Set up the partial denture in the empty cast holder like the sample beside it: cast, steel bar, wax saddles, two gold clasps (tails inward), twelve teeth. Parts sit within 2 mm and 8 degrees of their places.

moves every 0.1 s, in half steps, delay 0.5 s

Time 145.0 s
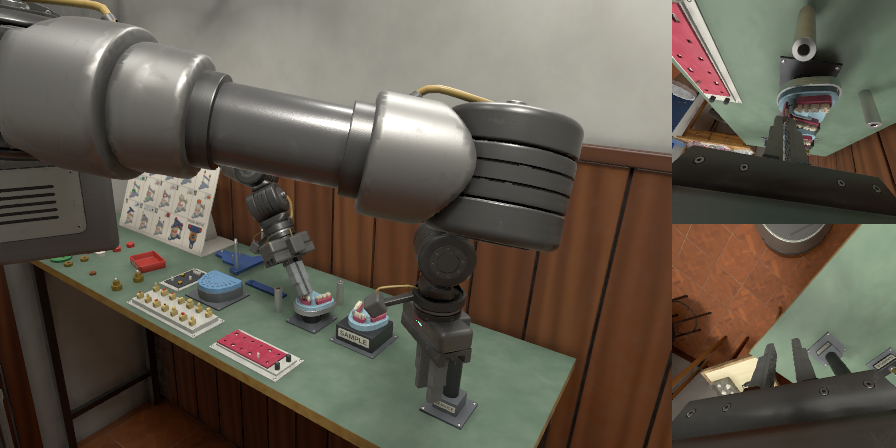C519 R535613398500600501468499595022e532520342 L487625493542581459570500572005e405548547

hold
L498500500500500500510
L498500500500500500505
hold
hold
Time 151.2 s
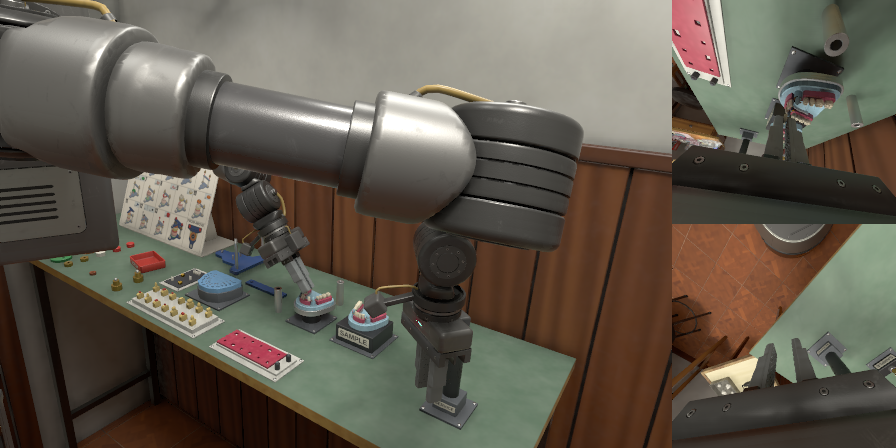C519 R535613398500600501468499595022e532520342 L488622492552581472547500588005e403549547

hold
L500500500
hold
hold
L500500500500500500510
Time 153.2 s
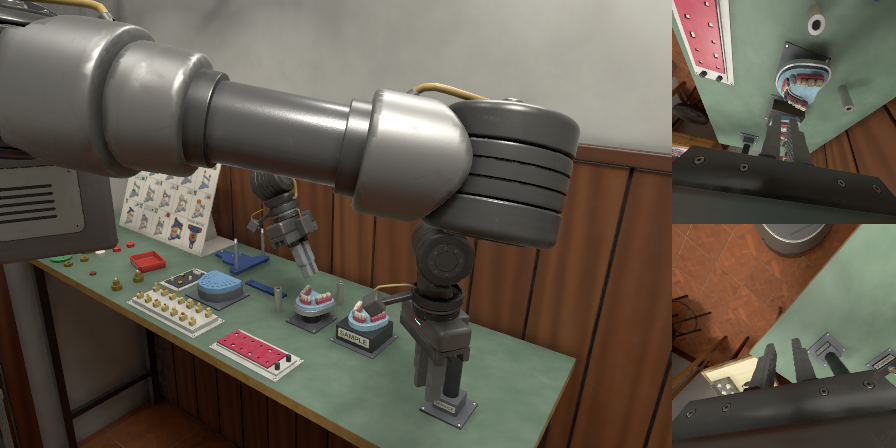C519 R535612398500600500468500595022e532520342 L490612494535591479553500585010e419537546

hold
hold
hold
hold
hold
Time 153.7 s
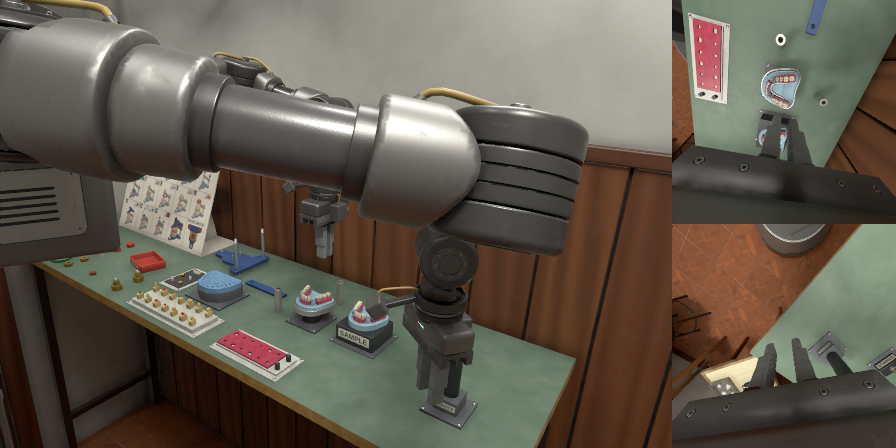C519 R536613397500600501468499595022e532520342 L496604498500600500558500581010e448517531

hold
hold
hold
hold
hold
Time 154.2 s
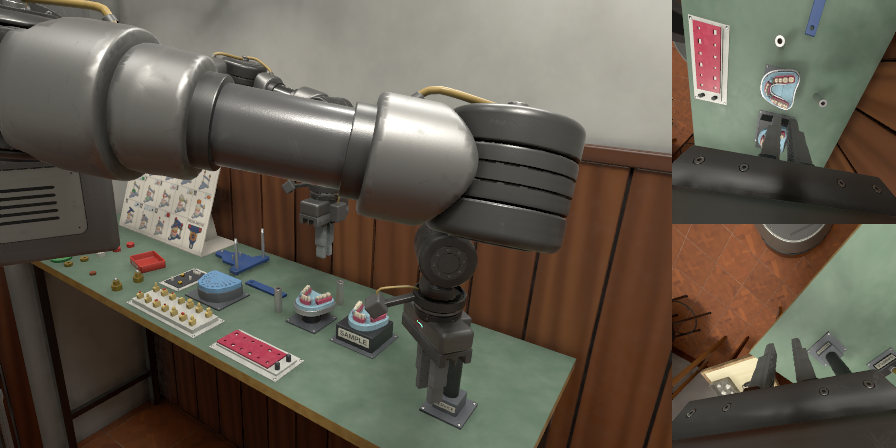C519 R536613398500600501468499595022e532520342 L496604499500600500558500581010e448517531

hold
hold
hold
hold
hold
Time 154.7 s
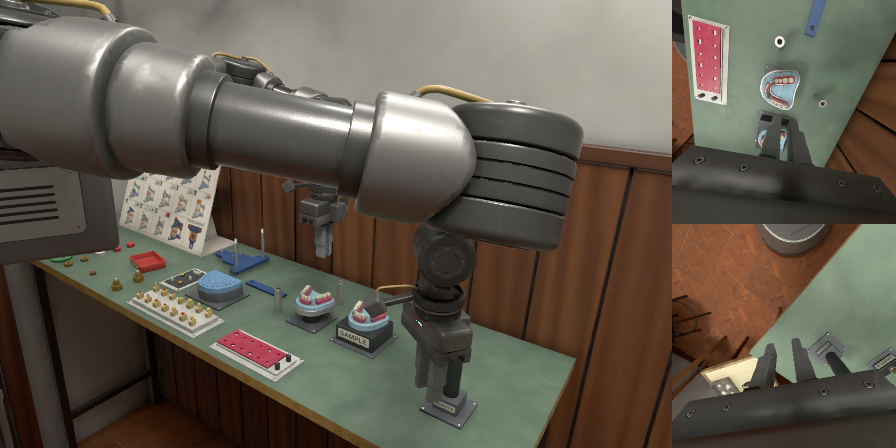C519 R536613398500600501468499595022e532520342 L495604499500600500558500581010e448518531

hold
hold
hold
hold
hold
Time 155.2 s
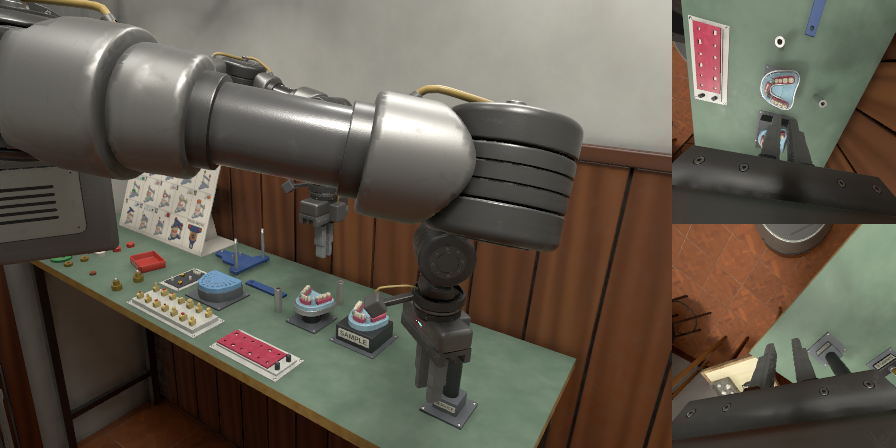C519 R535613398500600501468499595022e532520342 L495604499500600500558500581010e448518531

hold
hold
hold
hold
hold
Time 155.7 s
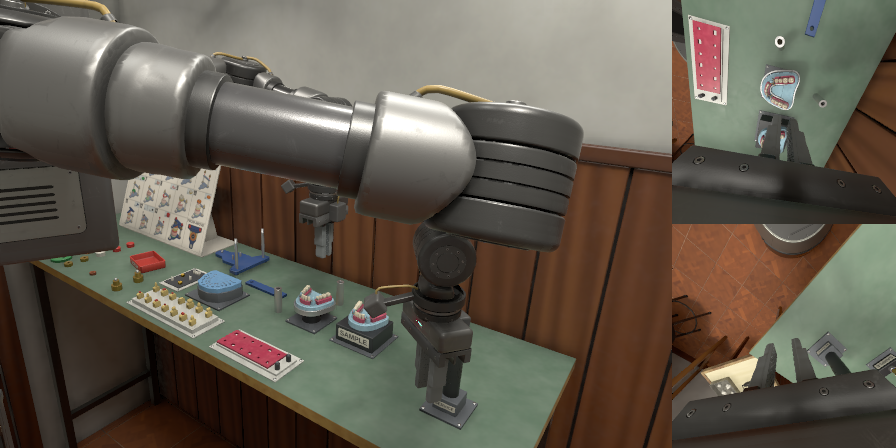C519 R535613398500600501468499595022e532520342 L495604499500600500558500581010e448518531

done
